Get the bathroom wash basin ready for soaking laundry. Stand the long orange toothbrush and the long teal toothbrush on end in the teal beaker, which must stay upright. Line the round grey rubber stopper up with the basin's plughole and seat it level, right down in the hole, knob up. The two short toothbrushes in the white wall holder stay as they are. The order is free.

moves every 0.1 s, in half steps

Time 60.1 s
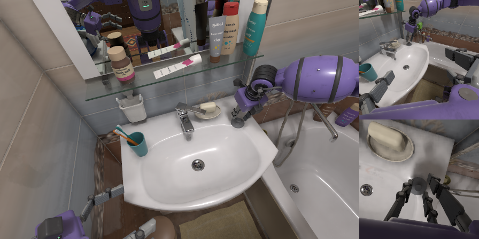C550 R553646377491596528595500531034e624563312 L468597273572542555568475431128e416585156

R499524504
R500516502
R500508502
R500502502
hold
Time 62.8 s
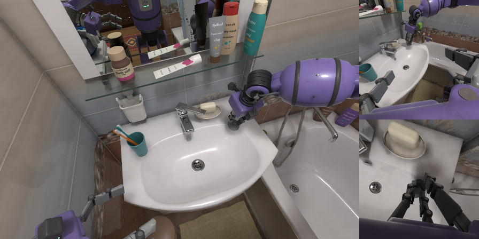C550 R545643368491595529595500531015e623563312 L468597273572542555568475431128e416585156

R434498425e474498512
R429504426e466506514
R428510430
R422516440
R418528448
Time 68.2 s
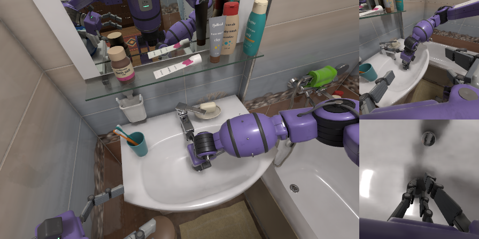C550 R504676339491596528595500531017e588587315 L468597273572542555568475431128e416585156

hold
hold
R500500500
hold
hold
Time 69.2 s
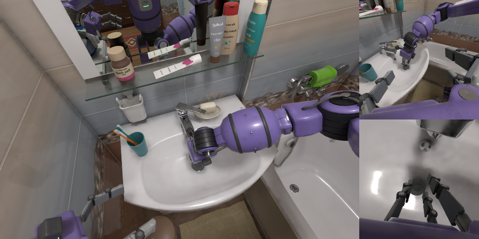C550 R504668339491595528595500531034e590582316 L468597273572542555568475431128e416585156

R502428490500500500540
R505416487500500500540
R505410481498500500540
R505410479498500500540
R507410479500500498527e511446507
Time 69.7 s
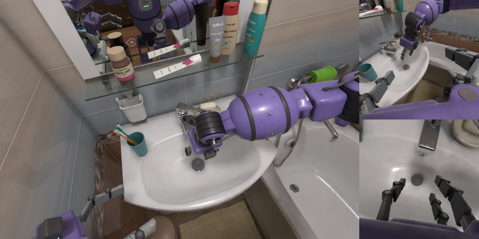C550 R506644334490595529595500531074e594571319 L468597273572542555568475431128e416585156

R505418481e507448506
R504430482498500500500e505458503
R503454486
R501472494
R500488498
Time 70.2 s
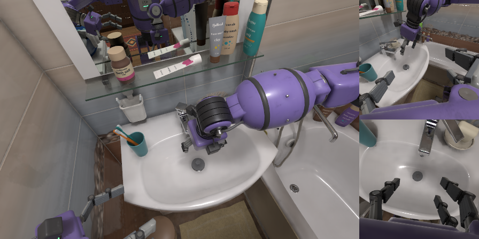C550 R507630331491596528595500531100e596561319 L468597273572542555568475431128e416585156

R500494500
hold
hold
hold
hold
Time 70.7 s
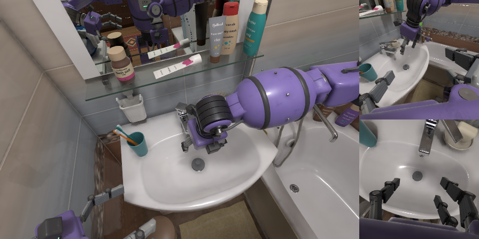C550 R507629331491596528595500531100e596560319 L468597273572542555568475431128e416585156

hold
hold
hold
hold
hold
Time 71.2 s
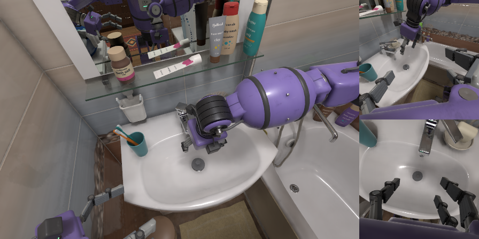C550 R507629331491596528595500531100e596560319 L468597273572542555568475431128e416585156

done
